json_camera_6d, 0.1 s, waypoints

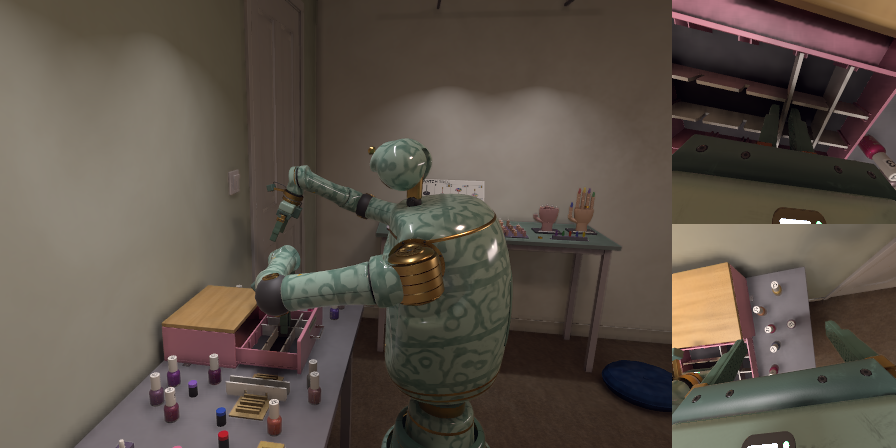R -199 31 1539, -40 89 24, 10 -22 97, 110. L -150 308 1335, -1 97 23, 17 -23 96, 15. Base. Camera 661, 1 -97 -23
{"right": {"position": [-0.199, 0.031, 1.539], "rotation": [-0.914, -0.407, -0.004, 0.096, -0.224, 0.970], "gripper": 0.110}, "left": {"position": [-0.150, 0.308, 1.335], "rotation": [-0.985, -0.050, 0.165, 0.172, -0.227, 0.958], "gripper": 0.015}, "base": [0.000, 0.000, 0.000]}

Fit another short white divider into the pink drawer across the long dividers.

{"right": {"position": [-0.199, 0.031, 1.539], "rotation": [-0.911, -0.412, 0.005, 0.103, -0.215, 0.971], "gripper": 0.110}, "left": {"position": [-0.150, 0.305, 1.334], "rotation": [-0.985, -0.053, 0.164, 0.171, -0.233, 0.957], "gripper": 0.015}, "base": [0.000, 0.000, 0.000]}
